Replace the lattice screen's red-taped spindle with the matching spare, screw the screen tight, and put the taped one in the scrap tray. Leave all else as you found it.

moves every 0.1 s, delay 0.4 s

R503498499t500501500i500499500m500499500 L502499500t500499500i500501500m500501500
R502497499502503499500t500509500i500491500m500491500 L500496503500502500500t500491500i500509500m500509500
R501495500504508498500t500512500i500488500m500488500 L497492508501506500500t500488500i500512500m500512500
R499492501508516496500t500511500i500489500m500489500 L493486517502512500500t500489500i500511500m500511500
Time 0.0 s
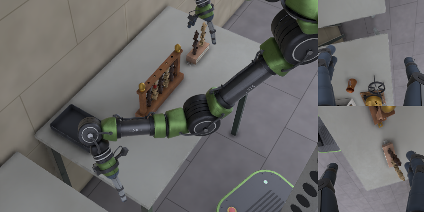C552 R548801592500600500436500577126t500425646i512574647m488574647e606716562 L460807409500600500564500423126t500575645i512426647m488426647e535748436

R497488501512525494500t500510499i500490499m500490499 L490481528504518500500t500489500i500511500m500511500
R495483499516534492500t500511500i500489500m500489500 L491479541506526498500t500489500i500511500m500511500
R492478496519541492500t500511500i500489500m500489500 L494480554509532497500t500489500i500511500m500511500
R487475494520545494500t500512500i500488500m500488500 L500485563512537495500t500489500i500511500m500511500
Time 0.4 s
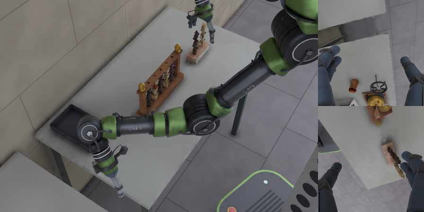C552 R547799593503600504443498582109t500436646i512562647m488562647e606717561 L459805412500600501559501419109t500564646i512438647m488438647e535748437

R480473494521546496500t500511500i500489500m500489500 L506491568513539494500t500489500i500511500m500511500
R476474494520547499500t500511500i500489500m500489500 L511496569513540493500t500489500i500511500m500511500
R475477493519548502500t500502500i500499500m500499500 L514499569513541493500t500489500i500511500m500511500
R477483492517549505500t500510499i500492499m500492499 L516499569512542494500t500495499i500504499m500504499
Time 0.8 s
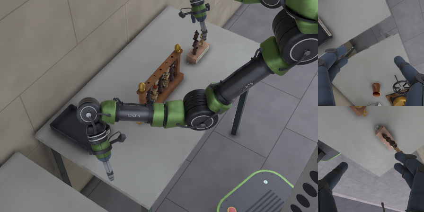C552 R544793593518596521484482597083t500449646i512549647m488549647e606721556 L456798429506599510527508404084t500551646i512450647m488450647e535748443

R479489492514550507500t500504500i500496500m500496500 L517499569511543496500t500483497i500513498m500513498
R480495492511550509500t500505500i500495500m500495500 L517496570510545498500t500495499i500504499m500504499
R479499492508550511500t500509499i500493500m500493500 L517494570509546499500t500484497i500513498m500513498
R480504492506550512500t500520495i500485497m500485497 L517492571508547501500t500506501i500497501m500497501
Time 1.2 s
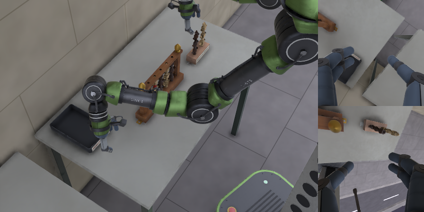C552 R535785591532590528538460583066t500458646i512541647m488541647e602718552 L460798454522596518479523405060t500539646i512462647m488462647e538750451

R480509491503550513500t500499500i500499500m500499500 L516490570507548503500
R484515490501545513500t500493501 L516488570507548505500
R489520488499539511500 L517487569507548506500
R495521489498530508500 L521489568506546506500
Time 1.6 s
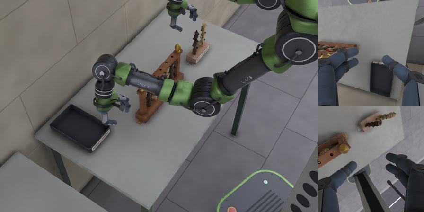C552 R527785588536592517582460540044t500470644i512532646m488532646e600717550 L465796479533594513433533433039t500527644i512471645m488471645e542752460

R499519490498521505500i500502500m500502500 L526493565505545506500
R502513493499512503500 L529499558504540504500
L530505548503534502500
L526507535502525501500
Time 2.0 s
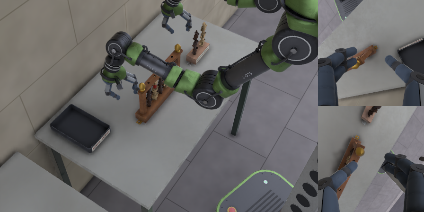C552 R521791584529596500596471495053t500464645i512534647m488534647e602720549 L471793503531595501406531485054t500536645i512465647m488465647e546753468

R503499499500500500500 L520507523502517500500
L513504512501510500500
L508502505
hold
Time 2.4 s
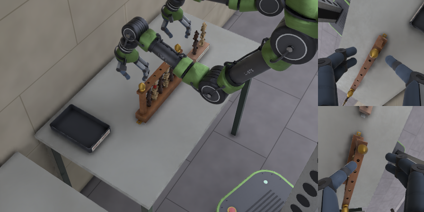C552 R521795582526596496595474485055t500464645i512536647m488536647e603722548 L480794521526596491408527527054t500536645i512465647m488465647e552754473

hold
hold
hold
hold
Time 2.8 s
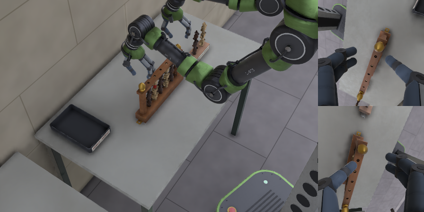C552 R521795582526596496595473485055t500464645i512536647m488536647e602722548 L483795525525596490411527536054t500536645i512465647m488465647e554755474

hold
L503498499
R502499499
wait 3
R504499500 L502498501
R506499502 L503498504500501500500 B500500502
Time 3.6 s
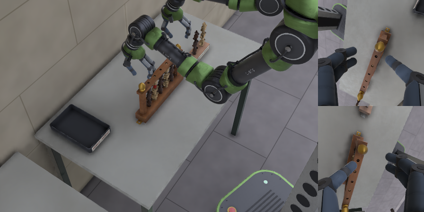C552 R521795582526596496595473485055t500464645i512536647m488536647e602721548 L483795524525596490410527535054t500536645i512465647m488465647e554755474

R508499505500501500500 L504499507 B500501505
R511498509500502500500 L506499511500502500500 B499501508
R513498512500503500500 L508499515500503500500 B499501511
R516498515500503500500 L510499519500503500500 B499502513
R520499518500504500500 L511499523500504501500 B499503515
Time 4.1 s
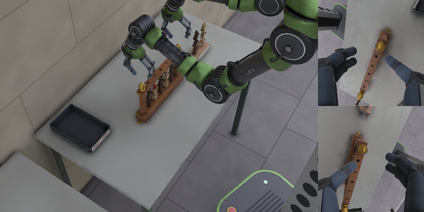C552 R521795582526596496595473486055t500464645i512536647m488536647e602722548 L483795525525596490410527535054t500536645i512465647m488465647e554755474

R521499520500504500500 L512499527501504501500 B499503517
R523499522500505500500 L513499530501505500500 B499502519
R525499525500505500500 L514498532500505500500 B499502520
R527499526500505500500 L515499534500505500500 B499503521
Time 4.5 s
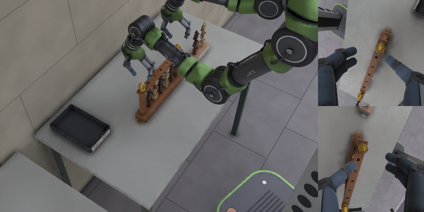C552 R521795582526596496595473486055t500464645i512536647m488536647e602726547 L483795524525596490410527535054t500536645i512465647m488465647e553754472

R528499528500505500500 L516498535500505500500 B498503522
R528499528500506500500 L516499536501506500500 B498503523
R528499528500506500500 L517499536500506500500 B498503523
R528499528500506500500 L517499536500506500500 B499503523
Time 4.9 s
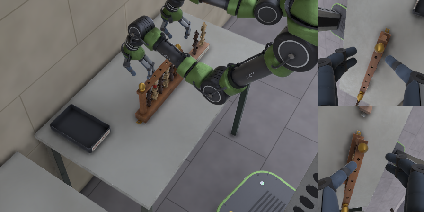C552 R520795582526596496595474486055t500464645i512536647m488536647e603732547 L483795524525596490410527535054t500536645i512465647m488465647e552752470

R527499527500505500500 L516499536500505500500 B499503522
R526499527500505500500 L515499534501505500500 B499503522
R525499526500505500500 L514499533501505500500 B498503520
R523499523500505500500 L514499530500505500500 B498503519
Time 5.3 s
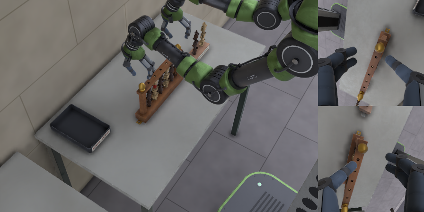C552 R521795582526596496595474486055t500464645i512536647m488536647e603737546 L483795524525596490411527535054t500536645i512465647m488465647e552749469

R522499521500505500500 L513498527500504501500 B499503517
R519499518500504500500 L511498523500504501500 B499502515
R516499516500503500500 L509499521 B499501513
R513499514500503500500 L508499518501503500500 B499501510
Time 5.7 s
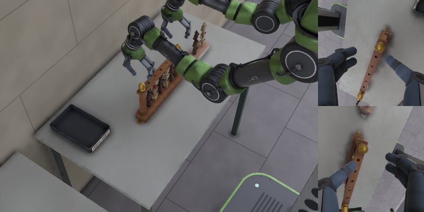C552 R521795582526596496595474486055t500464645i512536647m488536647e602741545 L483795524525596490411527536054t500536645i512465647m488465647e551746468

R511500511 L507500514 B500501508
R508499507 L505499509500502500500 B500501505
R505499503
hold
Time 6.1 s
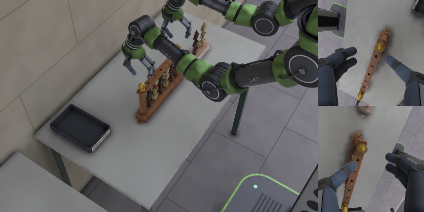C552 R521795582526597496595474485055t500464645i512536647m488536647e602743545 L483795525525596490410527535054t500536645i512465647m488465647e551744467

hold
R499506501 L501506499500502500500t500498500i500502500m500502500
R497514503500502500500t500504500i500496500m500496500 L500514499500504500500t500495500i500505500m500505500
R496525504500505500500t500505500i500495500m500495500 L498526500500506500500
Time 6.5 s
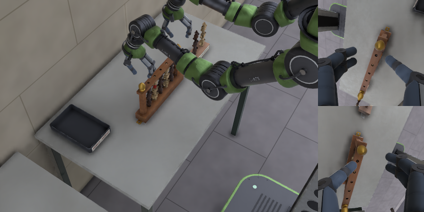C552 R522795583526596495595474485055t500464645i512536647m488536647e602743545 L484795526525596490411527536054t500536645i512465647m488465647e551743467

R497533503500509500500i500495500m500495500 L497533500500508500500t500495500i500505500m500505500
R499536501500509500500t500501500i500499500m500499500 L497535500501507500500
R500533500501507500500t500507499i500494499m500494499 L499532499501506500500t500489497i500509498m500509498
R501526500501504500500t500502500i500497500m500497500 L500526499t500497500i500503500m500503500
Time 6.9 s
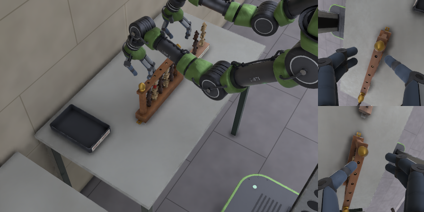C552 R521799584526596495595474483050t500466645i512533647m488533647e601742545 L483799526524596488412527540048t500533645i512468647m488468647e550742467

R502520499t500508498i500494499m500494499 L501520499t500501500i500499500m500499500
R502512499t500499500i500500501m500500501 L501512499t500505502
Ri500501500m500501500 Lt500503501
Rt500497501
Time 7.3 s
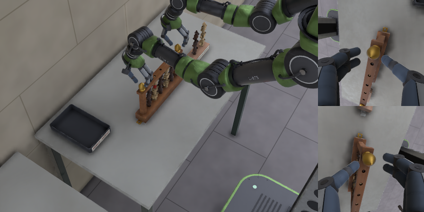C552 R520811585526596493593473474040t500471645i512528646m488528646e600740546 L482811526524596487416527546033t500525644i512475646m488475646e549741468

Rt500503501i500496500m500496500 Lt500496500i500504500m500504500
Rt500511500i500488500m500488500 L502499499t500488500i500511500m500511500
Rt500511500 Lt500488500i500511500m500511500
Rt500504499i500497499m500497499 Lt500496499i500502500m500502500
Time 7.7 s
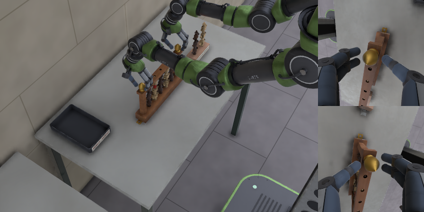C552 R520815585526596493593473474040t500471645i512528646m488528646e599740546 L482814526524596487416527547041t500530646i512472646m488472646e548740468

Rt500514494i500490496m500490496 Lt500487495i500509497m500509497
Rt500525488i500481492m500480492 Lt500477489i500517494m500516494
Rt500530484i500476490m500476490 Lt500471485i500523491m500522491
R502498499m500476490 Lt500471484i500523490m500522490
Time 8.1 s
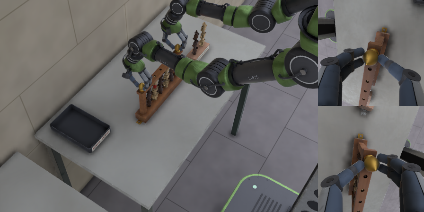C552 R520815585526596493593473474024t500479645i512520646m488520646e599740546 L482815526524596487416527547025t500521646i512479646m488480646e549741468

R502498499t500528485i500476489m500475489 L502498499t500470485i500524490m500524490
Lt500471485
hold
hold
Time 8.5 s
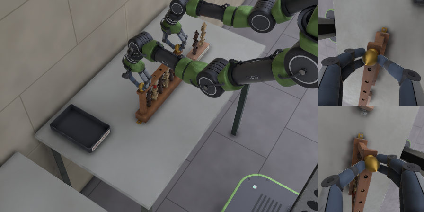C552 R520815585526596493593473474019t500483643i512518645m488518646e599740546 L482815526524596487416527546019t500518644i512482646m488482645e549741468

hold
hold
R503497498
R504496498
hold
hold
R503496498
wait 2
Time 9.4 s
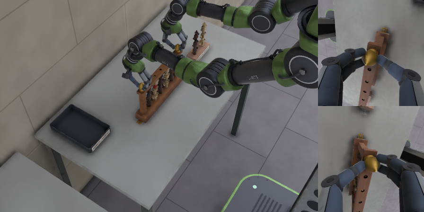C552 R520815585526596493593473474019t500482643i512518645m488518645e600741546 L482815526524596487416527546019t500518644i512482646m488482646e549741468

R503496497500485500500 L502498498500485500500
R503496497500468500500 L502498497500468500500
R503496496500449500500 L502498496500449500500
R504496495500437499500 L502498495500437500500
R504496495500430500500 L503498495500430501500
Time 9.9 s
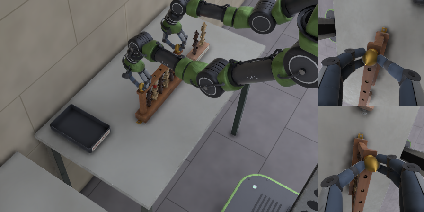C552 R520815584526596495595474482019t500482643i512517645m488518645e600741546 L482815526525596489412527538019t500518644i512482646m488482646e549741468

R505496495499427500500 L504498495499427501500
R506496495499426500500 L504498496499427500500
R506496496499426500500 L505498496499427500500t500472486i500524489
R507496497500426499500 L505498497499427500500
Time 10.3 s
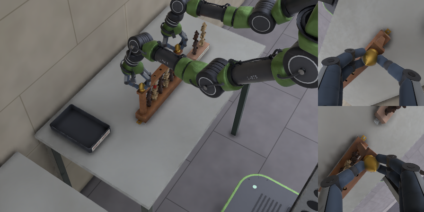C552 R520815584524596513587473542019t500482643i512517645m488517645e600740546 L482815525527596507406528478019t500518644i512482646m488482646e549741468

R507496498500426499500 L505498498499426500500
R507496499500426499500 L505498499500426500500
R507496500500426499500 L505498499500427500500
R507496501500426499500 L505498500500427500500
